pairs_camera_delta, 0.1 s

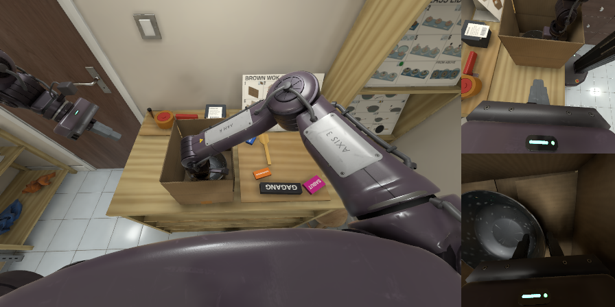R -108 131 689, 0 48 88, 5 88 -48, 36. L -372 -56 498, 57 44 69, 3 83 -55, 0. Base. Head -6 56. Camera 1489, 0 -56 -83

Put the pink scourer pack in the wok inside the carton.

R: position x=+0 y=-12 z=-19 rotation rx=-0.2 ry=+0.0 rz=+0.0 | L: position x=+0 y=+0 z=+0 rotation rx=+0.0 ry=-0.1 rz=+0.0 grip=+1 | base forward=+0 left=+0 turn_left=+0.0 | head pan=-0.1 tilt=+0.0
